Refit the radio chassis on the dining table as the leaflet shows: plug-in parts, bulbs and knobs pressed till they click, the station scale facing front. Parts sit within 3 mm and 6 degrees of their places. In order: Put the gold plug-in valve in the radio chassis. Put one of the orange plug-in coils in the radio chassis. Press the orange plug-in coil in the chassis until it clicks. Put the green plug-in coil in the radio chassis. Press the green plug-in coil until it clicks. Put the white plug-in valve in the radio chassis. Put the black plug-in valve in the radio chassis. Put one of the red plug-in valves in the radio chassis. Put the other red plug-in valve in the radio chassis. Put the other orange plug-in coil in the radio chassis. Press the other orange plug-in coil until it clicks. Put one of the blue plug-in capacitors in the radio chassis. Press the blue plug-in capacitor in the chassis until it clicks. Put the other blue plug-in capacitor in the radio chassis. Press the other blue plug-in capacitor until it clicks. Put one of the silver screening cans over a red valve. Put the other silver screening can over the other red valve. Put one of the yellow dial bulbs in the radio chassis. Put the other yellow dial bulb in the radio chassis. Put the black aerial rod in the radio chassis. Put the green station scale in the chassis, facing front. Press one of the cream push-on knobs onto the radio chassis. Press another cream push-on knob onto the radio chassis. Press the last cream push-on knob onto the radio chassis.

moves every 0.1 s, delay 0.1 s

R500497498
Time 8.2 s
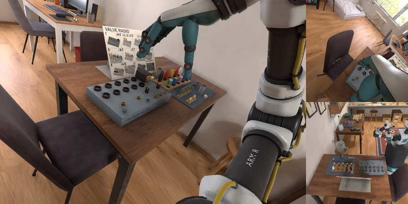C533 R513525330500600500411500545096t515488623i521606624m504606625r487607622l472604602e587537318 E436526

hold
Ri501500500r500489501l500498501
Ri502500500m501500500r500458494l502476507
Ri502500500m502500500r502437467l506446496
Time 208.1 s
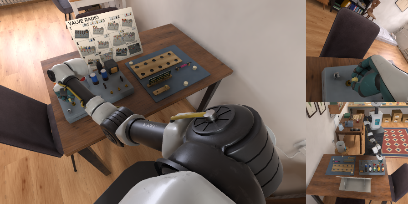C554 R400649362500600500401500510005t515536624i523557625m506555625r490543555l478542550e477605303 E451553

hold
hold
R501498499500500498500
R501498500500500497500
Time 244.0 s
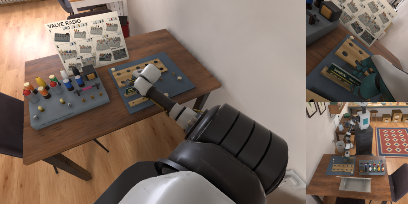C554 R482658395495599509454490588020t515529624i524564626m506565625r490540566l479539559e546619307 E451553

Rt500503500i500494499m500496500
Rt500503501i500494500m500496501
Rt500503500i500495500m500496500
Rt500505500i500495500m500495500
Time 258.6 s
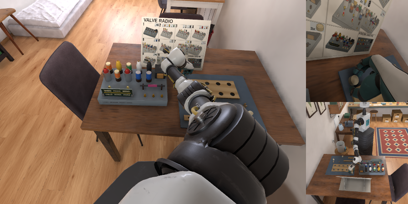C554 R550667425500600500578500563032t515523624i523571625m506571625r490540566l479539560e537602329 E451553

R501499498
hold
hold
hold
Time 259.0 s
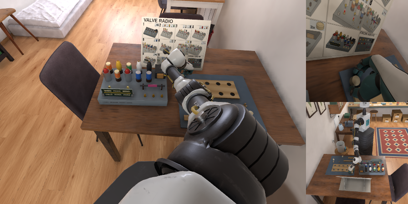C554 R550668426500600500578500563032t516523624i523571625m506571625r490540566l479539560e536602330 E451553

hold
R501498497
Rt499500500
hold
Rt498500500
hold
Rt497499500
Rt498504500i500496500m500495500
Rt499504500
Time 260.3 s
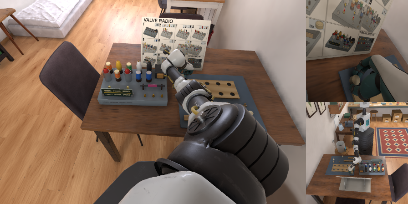C554 R550668426500600500578500563021t515528625i523565625m506564626r490540566l479539560e536602330 E451553

Ri500495500m500501500
Rt500506499i500499500m500497499
Rt500512497i499498499m499494498r500500498l500501498
Rt500510498r500500497l501500497
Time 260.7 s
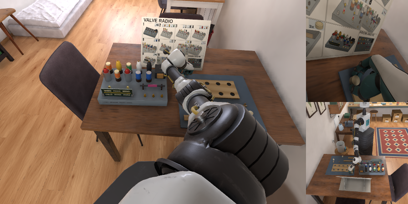C554 R550668426500600500578500563020t515528625i524563626m506564626r490540566l479539560e536602330 E451553

R500495497t501510497i499496498l501500497
R500483498t501511497i500495498m500494498r500500497l501501497
R500469498r500500497l501500498
R501457498t501511497m500493498r500500497l500500498
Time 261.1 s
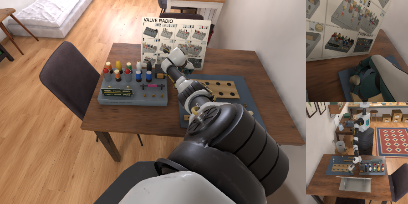C554 R550664426500600500578500563018t515530624i524563625m506564625r490540562l479540556e538602329 E451553

R501453498t501512497i499494499r500500497l500500498
R500457498t501514496i498494498m500492497l500500498
R500467498t502516496i498493498r500501498l500501498
R500481498
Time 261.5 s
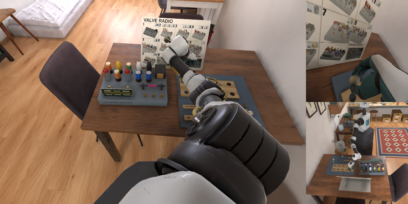C554 R550650426500600500578500563018t515530624i524563625m506563626r491540559l479540553e548599329 E451553

Rr499501498l500501499
Rm500492496l500501499
hold
R499498499r500502499l500501499
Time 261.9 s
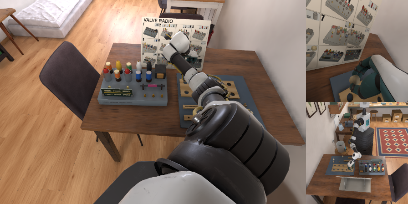C554 R550645425500600500578500563018t516530625i523563625m506563625r490541557l478541551e550598329 E451553

hold
hold
B500500497
B499501487
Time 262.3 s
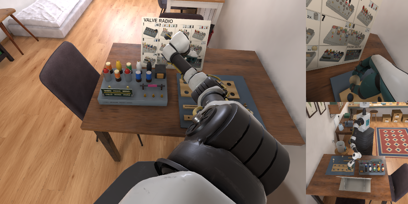C554 R550645425500600500578500563018t516530625i523563625m506563625r490543556l478542551e550598329 E451553

B498502472
B496504457
B495505444
B494506435
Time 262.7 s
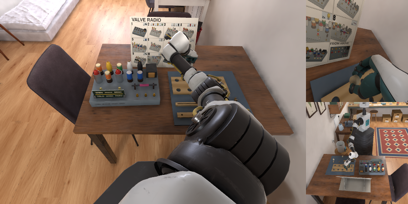C554 R550646425500600500578500563018t516530625i523563625m506563625r490543556l478542551e548598330 E451553

B494506428
Rt500516495m500492497 B494506424
B494506425
B494506427
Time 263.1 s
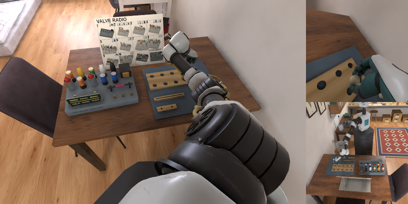C554 R550645425500600500578500563018t515530624i523563625m507563625r490543556l478542551e547598331 E451553

B495506435
B496505443
B496504457
B497502470
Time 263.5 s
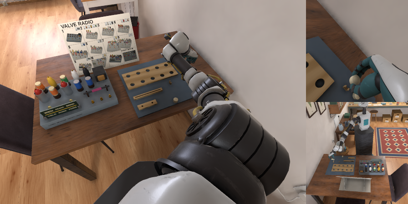C554 R550645426500600500577500563018t515530624i523563625m507563625r490543556l478542551e548598331 E451553

B499501485
hold
hold
hold
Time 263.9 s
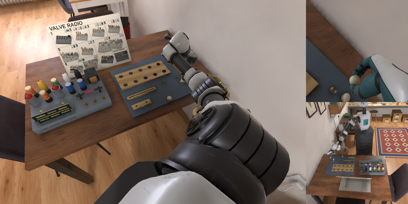C554 R550645426500600500577500563018t515530624i523563625m507563625r490543556l478542551e550598329 E451553

hold
Rt502515495
hold
hold
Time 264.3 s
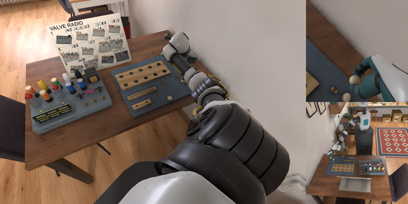C554 R550645425500600500578500563018t515530624i523563625m507563625r490543556l478542551e550598329 E451553

hold
R485497492500495500500
R470497484500489500500
R456496478500484500500
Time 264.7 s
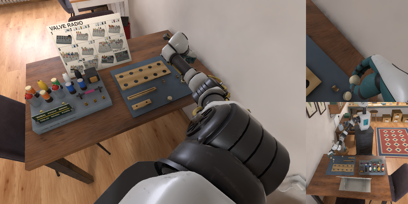C554 R546645424500600500575500566018t515530624i523563625m507563625r490543556l478542551e550598329 E451553

R452496476500483500500
R448496475500481500500
R448497475500481500500
R449497476500481500500
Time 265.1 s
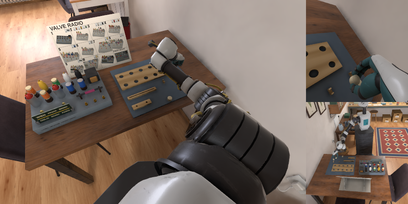C554 R527644415501600500556499583018t515530624i523563625m507563625r490543556l478542551e553603323 E451553

R448497475499481501500
R448497475499481501500
R448496475500481500500
R448497476500482500500
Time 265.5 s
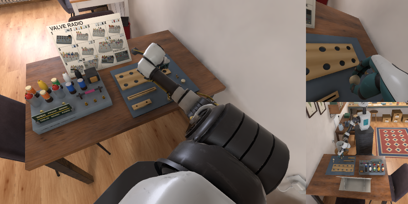C554 R507644405500600500533500594018t515530624i523563625m507563625r490543556l478542551e547611318 E451553

R448497476500482500500
R449497476500481501500
R448497475500481501500
R449497475500481500500
